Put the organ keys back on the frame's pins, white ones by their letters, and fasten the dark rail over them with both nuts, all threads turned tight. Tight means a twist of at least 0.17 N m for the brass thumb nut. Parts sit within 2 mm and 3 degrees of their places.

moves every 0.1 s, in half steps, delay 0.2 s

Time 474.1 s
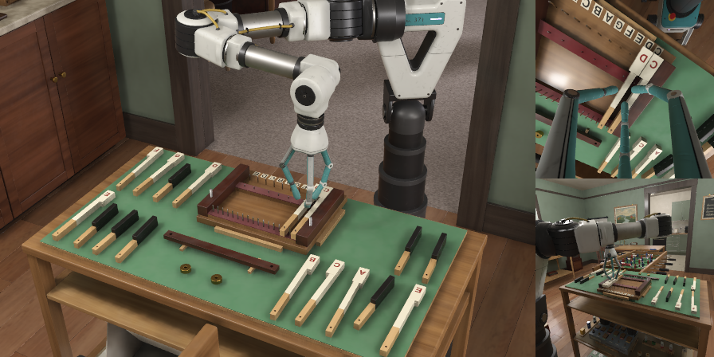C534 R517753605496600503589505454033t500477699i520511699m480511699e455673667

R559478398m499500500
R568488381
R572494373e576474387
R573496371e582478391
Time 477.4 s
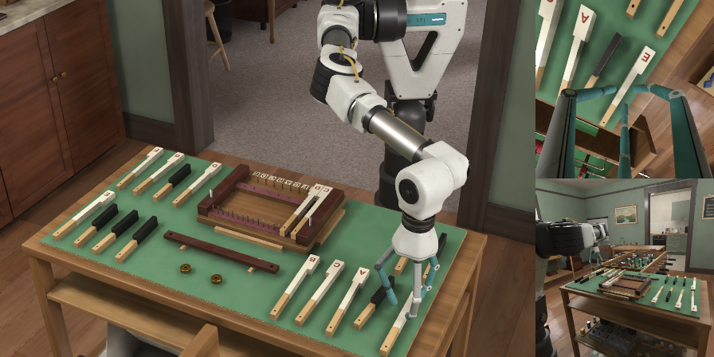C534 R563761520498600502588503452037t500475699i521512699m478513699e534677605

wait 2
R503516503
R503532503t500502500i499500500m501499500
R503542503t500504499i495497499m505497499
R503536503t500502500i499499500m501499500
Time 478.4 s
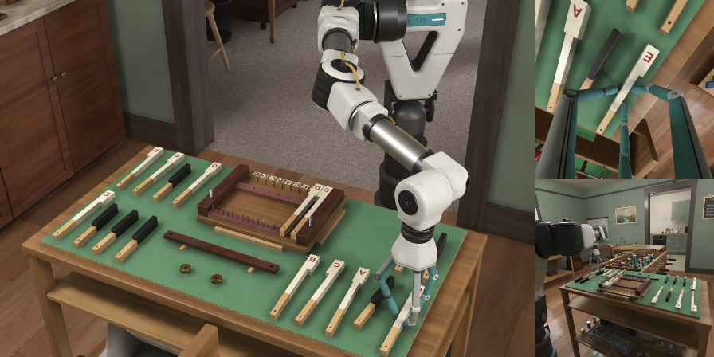C534 R563767519498600502588503452031t500478699i519511699m481511699e534680605

Rt500508498i490494497m510495497
Rt500503501i496498501m503499501
Rt500497501i502501501m501499501
Rm501498502
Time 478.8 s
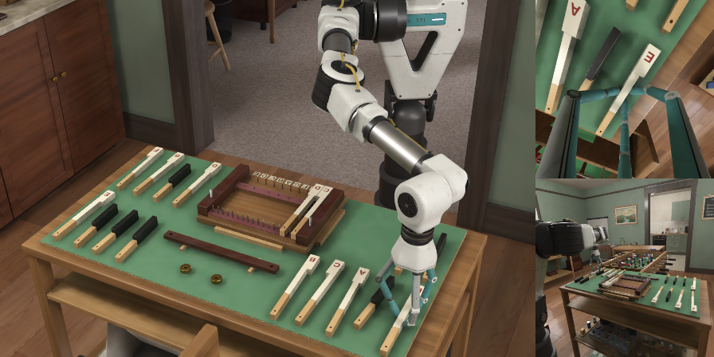C534 R563768519498600502588503452018t500483698i513508698m487508698e535681605

Rt500505498i495496498m503496498
Rt500512496i486491495m510493495
Rt500517495i481488492m516490492
Rt500516495i487489494m514490494
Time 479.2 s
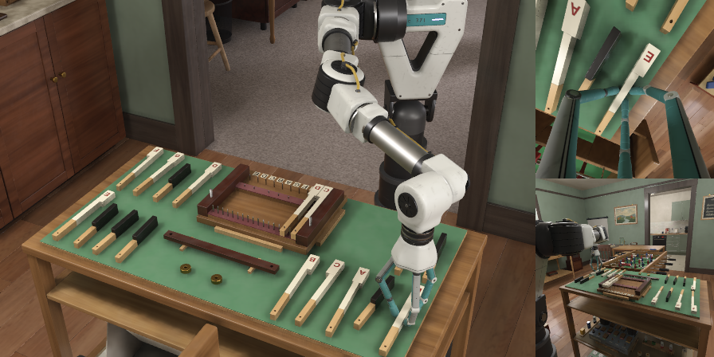C534 R563768519498600502588503452018t500482699i513508699m490507699e535681605

Rt500516495i492490496m509490496
Ri492489496m508489496
hold
hold
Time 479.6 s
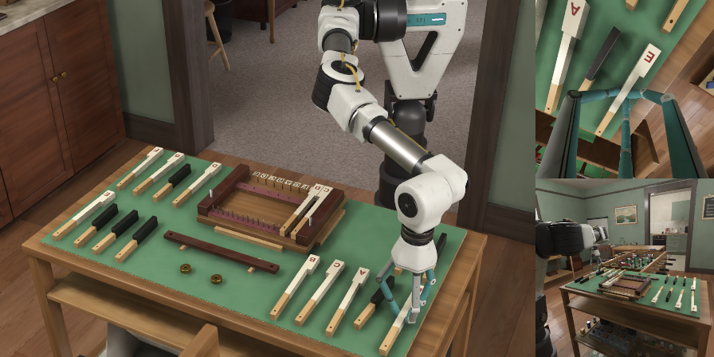C534 R563768519498600502588503452008t500484699i505506697m495506697e535681605

R501474504i493488495m508488495
R502448506
R498414513501500502500m507487496e485454505
R491392524e467436508
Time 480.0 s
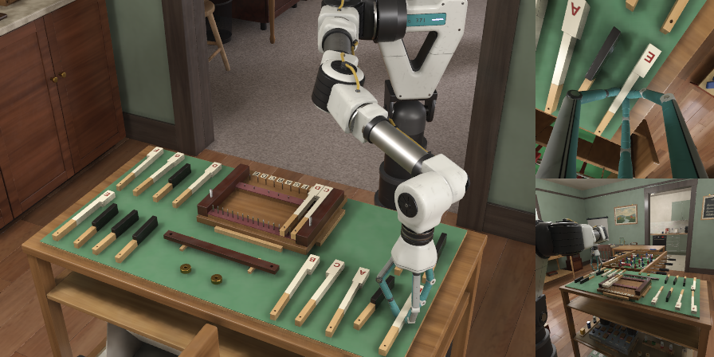C534 R563768519498600502588503452008t500484699i505506697m495506697e534681605

R473392550i494488496m506487496
R457406578
R442436604
R432464621i495488496e348460557
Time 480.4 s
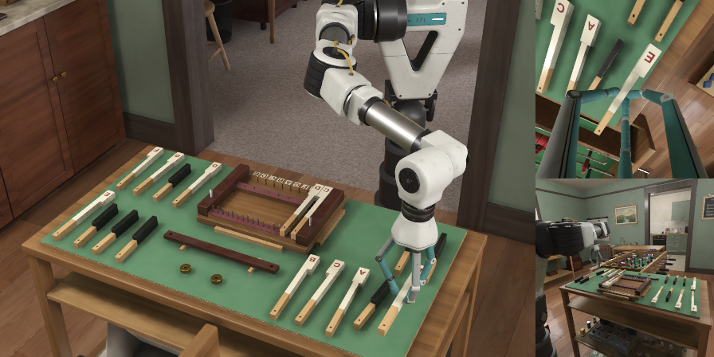C534 R562754522497600502588503452008t500483699i505505697m495505697e528672606

R427484629502498501500e354470570
R426492634
R426496635i496488496m505487496
R426498635
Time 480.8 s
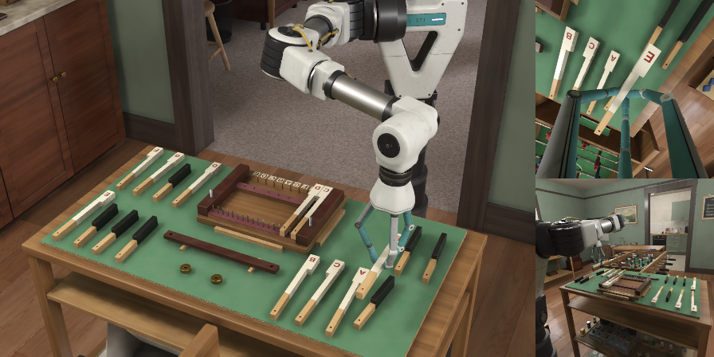C534 R552746538496600501588504452008t500483699i505505697m495505697e504664615

R426498634
R426498634504500501500t500517494i497488497m504487496e395502593
R426498634
R426498634
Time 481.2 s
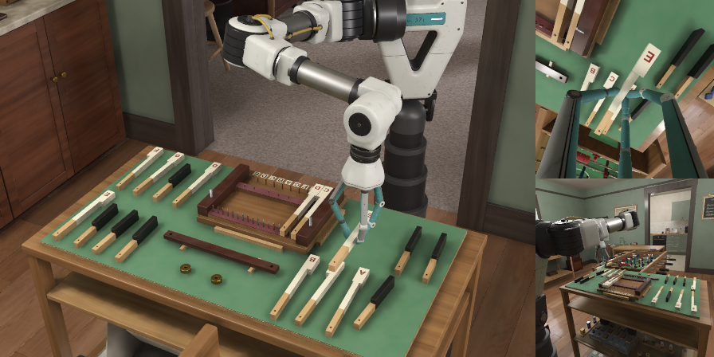C534 R540746559496600501588504453008t500483699i505505697m495505697e484663628

R426498634
R425498632502498501500i498487497
R425498632
R428498629502498501500
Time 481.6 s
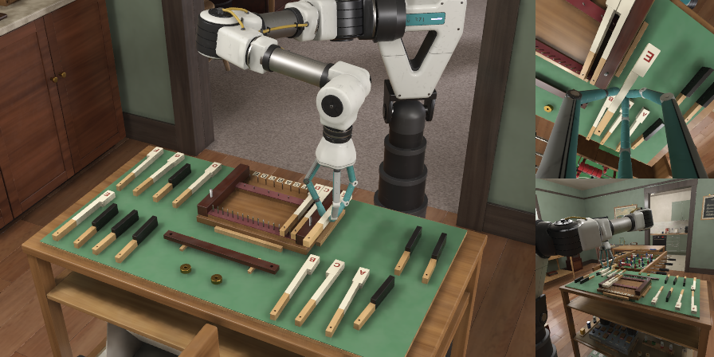C534 R528746579496600502588505453008t500483699i505505697m494505697e468664644

R434500619t500516495i487492494m511492495
R444506603
R460518575502500501500
R477530547
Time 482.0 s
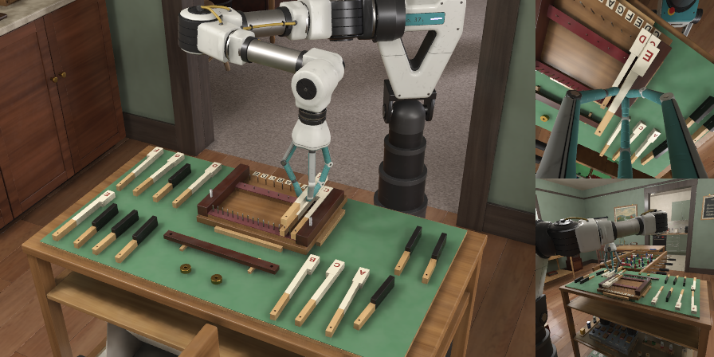C534 R516746599496600502589505454008t500483699i505505697m495505697e456669664

R491530524i489489494m511490494
R497520509
R500510506
hold
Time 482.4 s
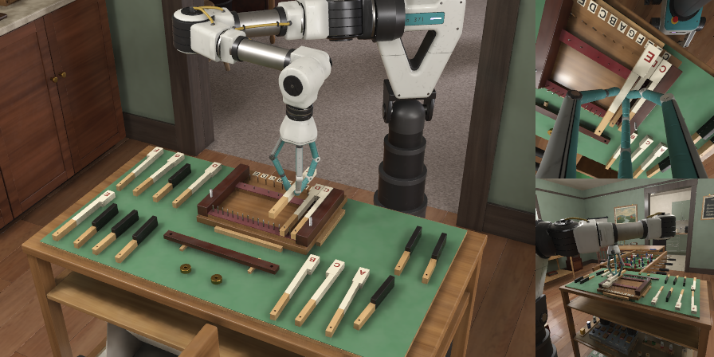C534 R510750608495600503589506454008t500484699i504506697m495506697e453674673

hold
hold
R502498501
hold
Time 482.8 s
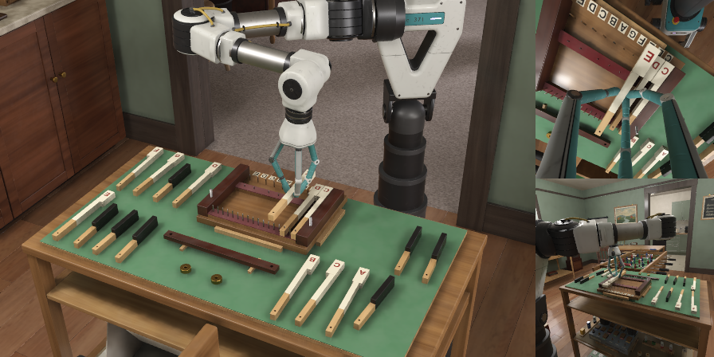C534 R510752608495600504589506454008t500483699i504506697m495506697e452674674

hold
hold
hold
R504498499
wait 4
R502498501
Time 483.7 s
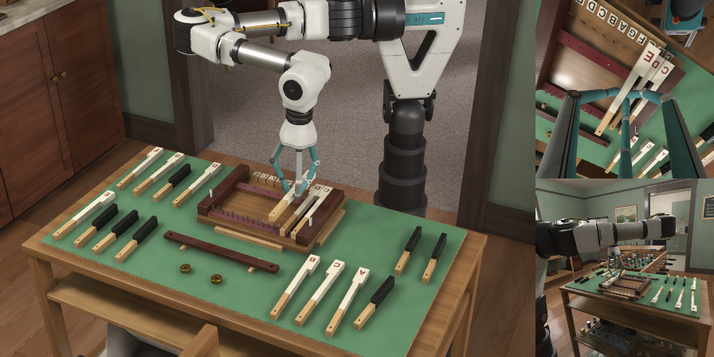C534 R510752608495600504589506454008t500483699i504506697m495506697e453674673

R502504501
R502508501
R502512501
R502512501
R502514501e497500505
R503514503e497500505
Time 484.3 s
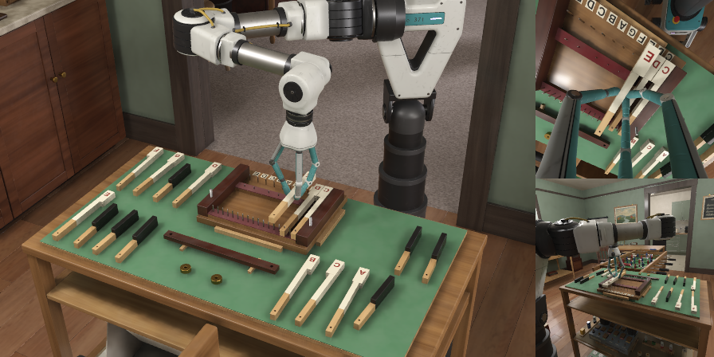C534 R510753608495600504589506454008t500483699i504506697m495506697e453674673

R503514503e497502505
R502514501i490488494m510489494e497504503
R502514501e497504505
R501512502e497504505
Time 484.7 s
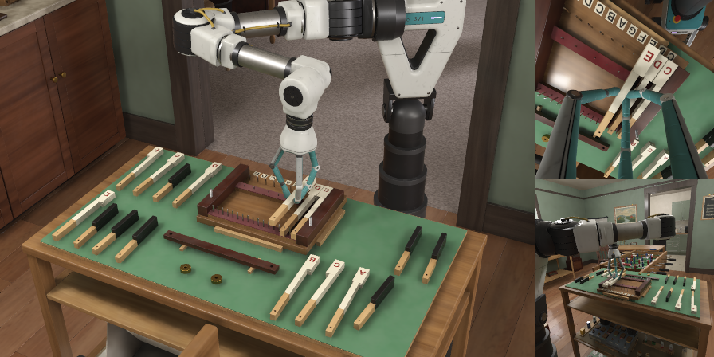C534 R510756608495600504589506454008t500483699i504506697m495506697e453674673

R501512502t500516495i488491494m510491495e498504507
R501496502
hold
hold
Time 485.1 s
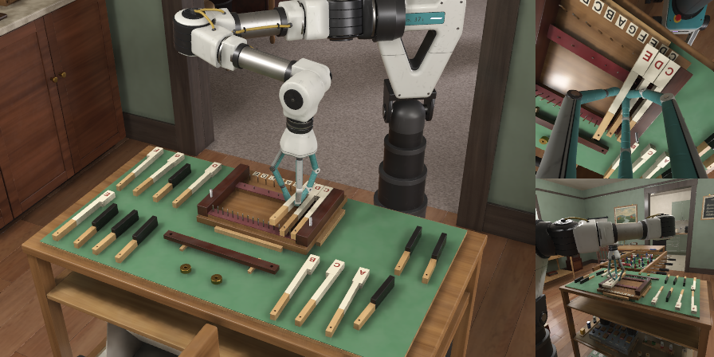C534 R510758608495600504589506454008t500483699i505505697m496505697e453674673

hold
hold
hold
R502490499
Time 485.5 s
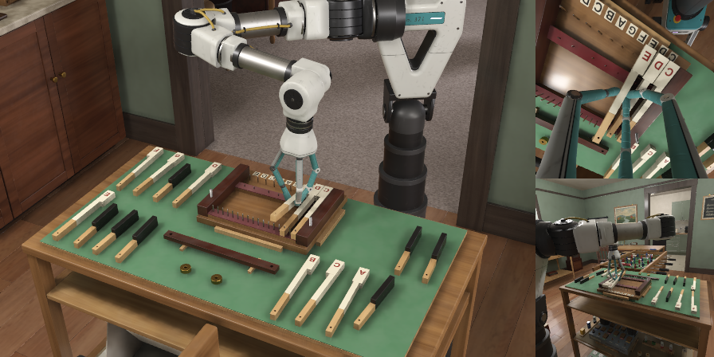C534 R510757608495600504589506454008t500484699i505506697m496506697e453674673

R502482499
R500474500
R499468498
R499472498
R501476498
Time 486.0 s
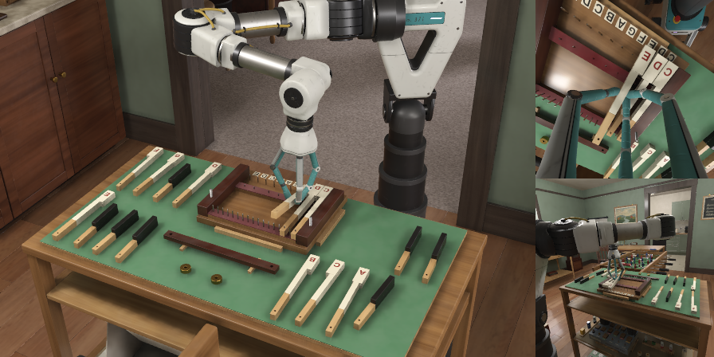C534 R511756608495600504589506454008t500484699i505506697m496506697e453674673

hold
hold
Rt500508498i487493495m512494495
Rt500494503i506504503m495504503
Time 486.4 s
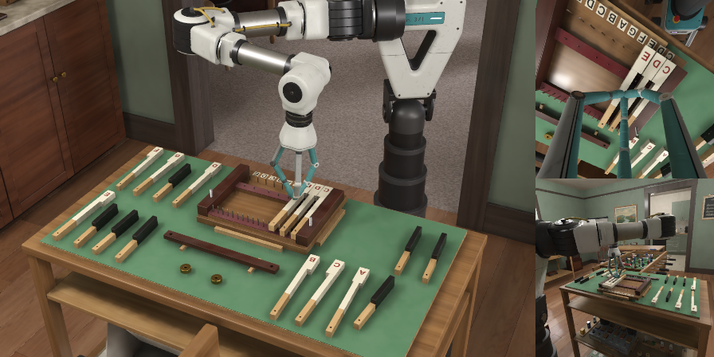C534 R510753608495600503589506454000t500493696i504502696m495501696e453674673

Rt500496502i502502502m499502502
Rt500495502i505504502m496504502
Ri505503501m495503501
R495486506t500492501i510505501m491505501
R485472513t500490501i511506501m490506501
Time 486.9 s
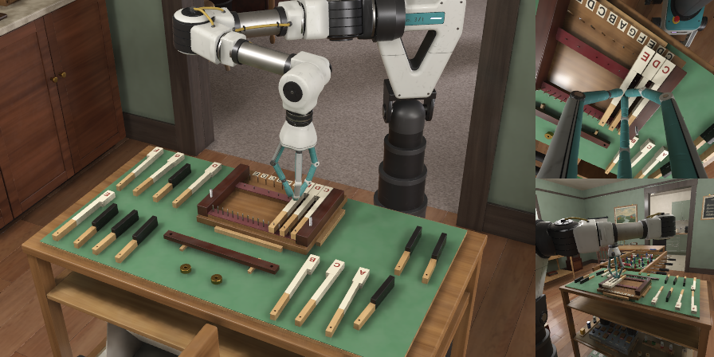C534 R510753608495600504589506454006t500489699i507504698m493504698e453674673

R462466526t500492500
R434470545
R410482561
R393490573500498500500m499500500
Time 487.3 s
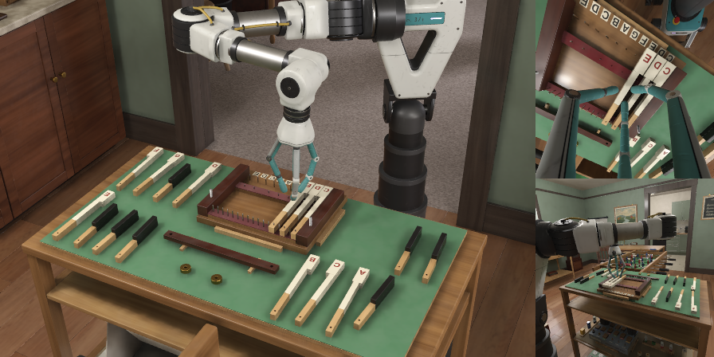C534 R508750609495600503589506454030t500478700i519511700m482511700e452674676

R384496577
R380496579
R380498581500500500500e507556638
R380496579
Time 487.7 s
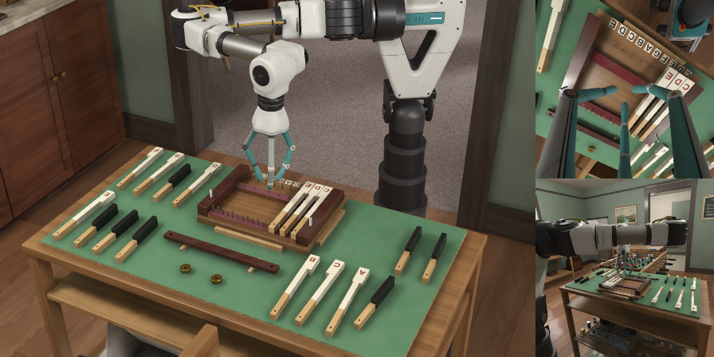C534 R493748618496600503589505455032t500477699i520511700m480511700e448680695

R380498580500500500500
R380498580
R378498581e526510611
R378498581500498500500e526490607
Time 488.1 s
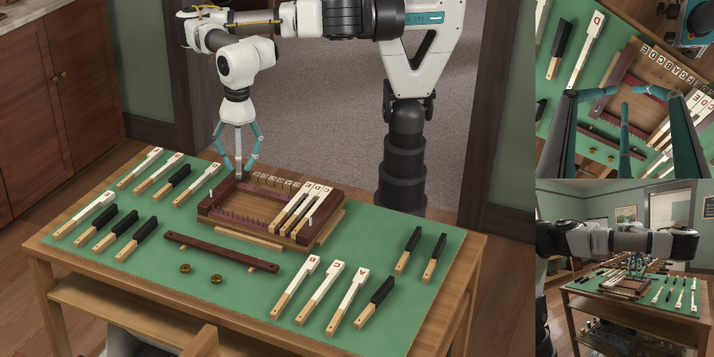C534 R474748630497600503589504455033t500477699i520511700m480511700e450688716

R378498579
R378496579
R378496579e527482573
R378496579499500502500e527478567
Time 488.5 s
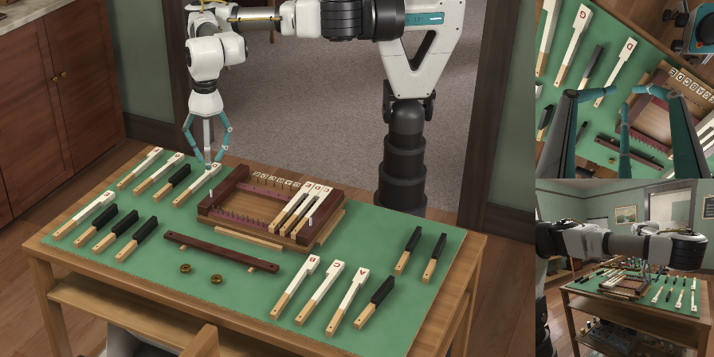C534 R455748643497600502589503455033t500477699i520511700m480511700e454689732

R378496581e523484556
R378496579
R379502577
R383510576500498500500
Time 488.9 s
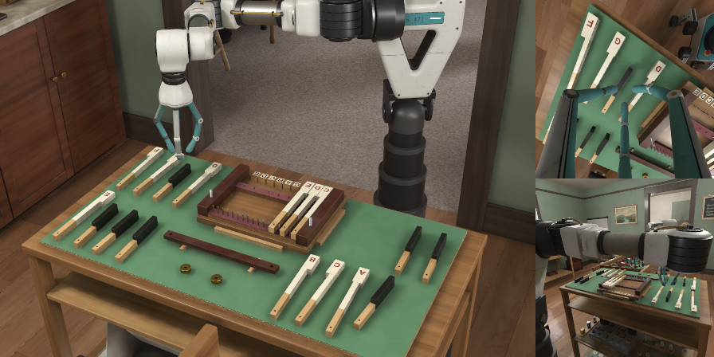C534 R435748655497600502589503455033t500477699i520511700m480511700e458686743

R401526566e509506516
R424544553
R452558534
R474558518
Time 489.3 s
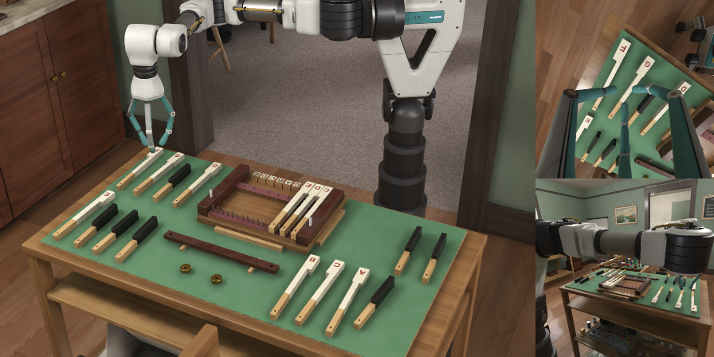C534 R417750666498600502590503456033t500477699i520511700m480511700e460685748

R490546507
R499530502
hold
R502506501
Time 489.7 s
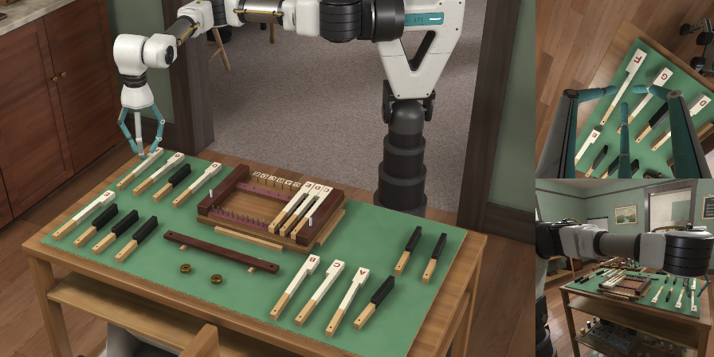C534 R410759670498600502590503456033t500477699i520511700m480511700e461687748

hold
hold
hold
hold
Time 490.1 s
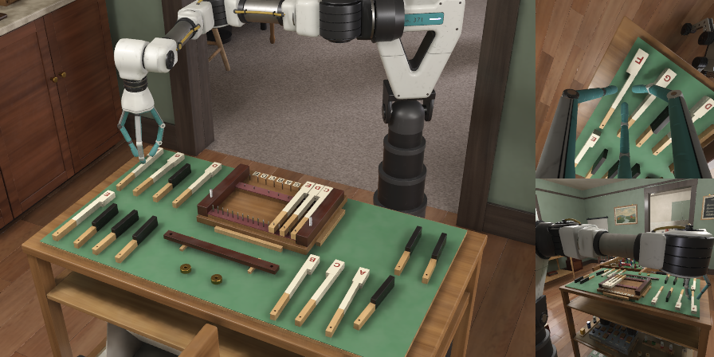C534 R410761670497600502590503456033t500477699i520511700m480511700e461687749

hold
hold
R503498497
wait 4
R504514499
R505530496498500501500t500502500i498499500m501499500e496510495
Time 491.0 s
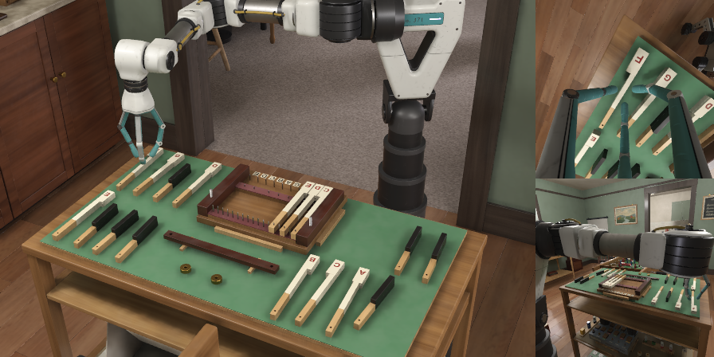C534 R410761670497600502590503456033t500477699i520511700m480511700e461687748

R505538496t500504499i493496498m506497498e496512495
R504534499t500501500i497499500m503499500e496512493
R502524499t500504500i496498500m504498500
R502514501t500503501m503498501
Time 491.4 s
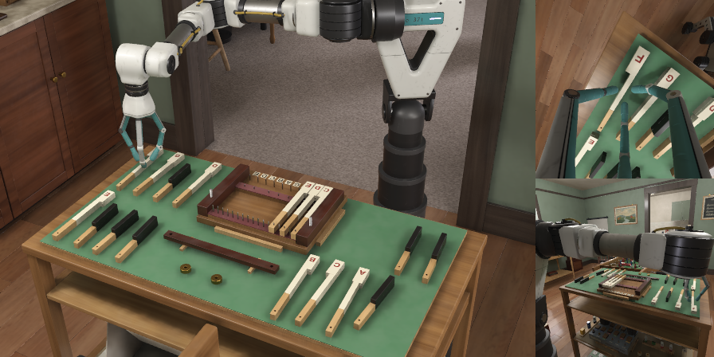C534 R411765670497600501590503456028t500480699i517510699m482510699e461687748

Rt500504500
Ri496497499m504498499
Rt500508497i489494496m510494496
Rt500502500i499499500m502499500
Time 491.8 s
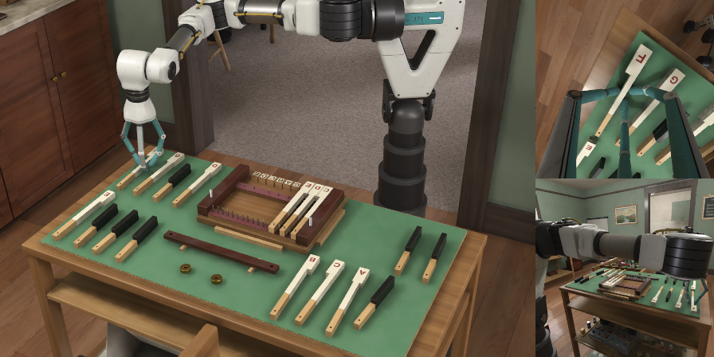C534 R411768670497600501590503456019t500483699i513508699m487508700e461688748

Rt500498500i503501501m502499501
Rt500501500i501499501m499499501
Rt500507498i492495497m507495497
Rt500513496i484491494m514491494
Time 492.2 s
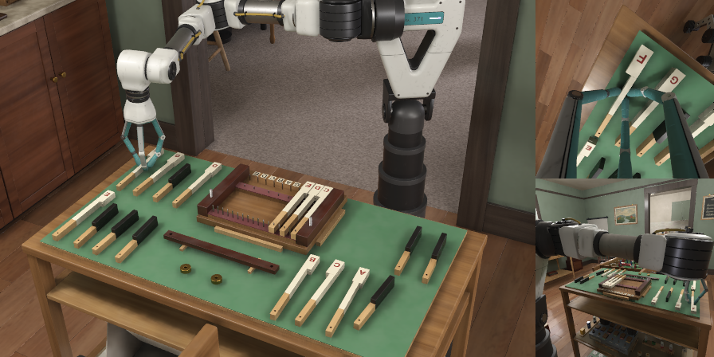C534 R411768670497600501590503456013t500484699i510507699m491506699e461688748

Rt500514495i485490493m516490492
Rt500515495i488490495m513490494
Rt500515495i489490495m512490494
Ri487490494m513490494
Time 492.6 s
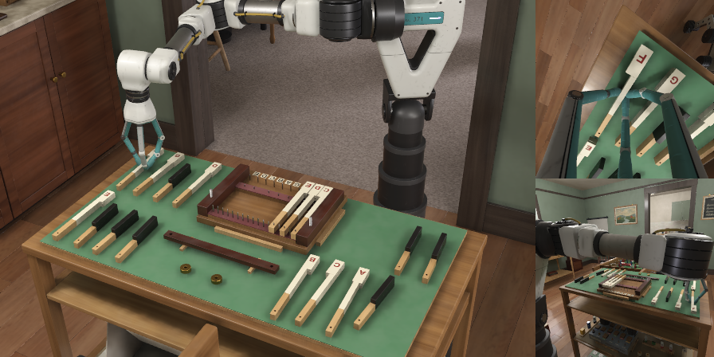C534 R411768670497600501590503456005t500486699i505505697m496505698e461688748

Rt500514495
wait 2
R502476499
R504450499
R511418495e497494497
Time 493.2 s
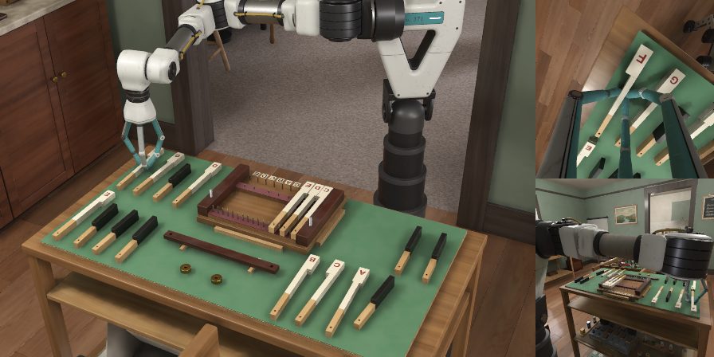C534 R411768670497600501590503456005t500486698i504505697m496505698e461688748

R524396489
R548396473
R577410458500502500500
R601438442e488498481
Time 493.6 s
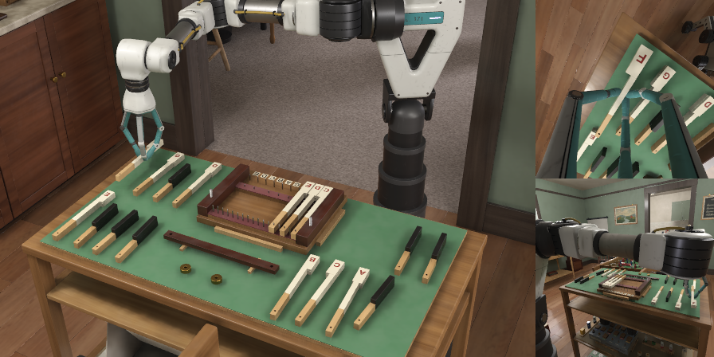C534 R412759669497600501590503456005t500486698i504505697m496505698e461687749

R617466433501502502500e487504477
R626484426
R630494425
R630496425498502501500e478498455
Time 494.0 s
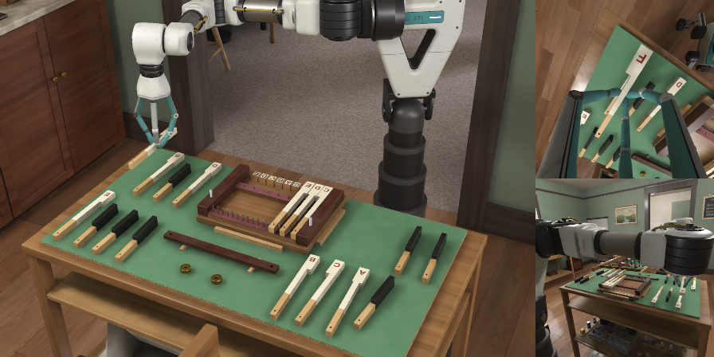C534 R425747661496600500589504455005t500486698i504505697m496505698e460686747

R632498424e475498445
R630498427e473500439
R632498424
R630498425
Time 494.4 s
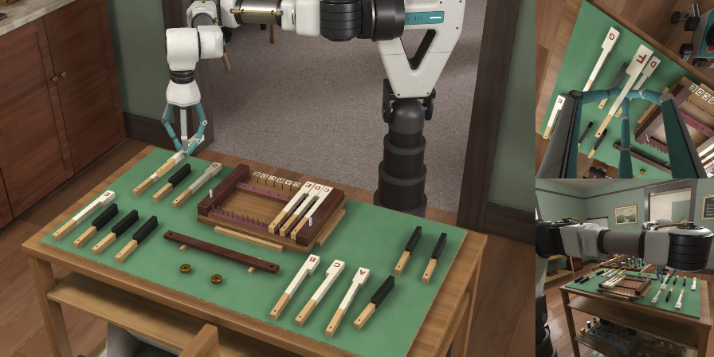C534 R444747649495600500589505455005t500486698i504505697m496505698e457685741

R630496425
R632496426498502501500
R632498426e474486389
R632498426e482486378
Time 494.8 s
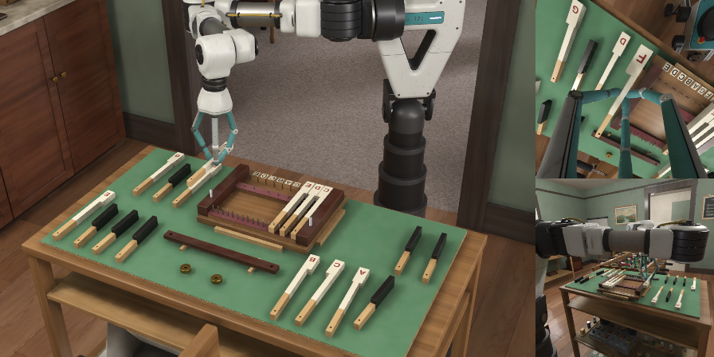C534 R464747637495600500589505454005t500486698i504505697m496505698e452683728

R630498427e487486370
R628496427
R626498428498502499500
R616500435
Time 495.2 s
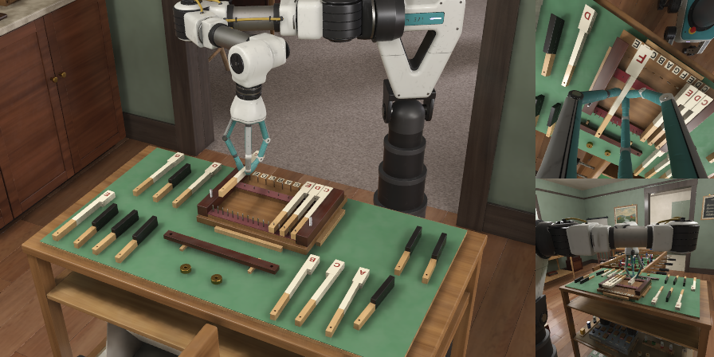C534 R484747626494600499588505453005t500486698i504505697m496505698e449681708

R602504444
R574516461
R547526477
R526526490498500501500
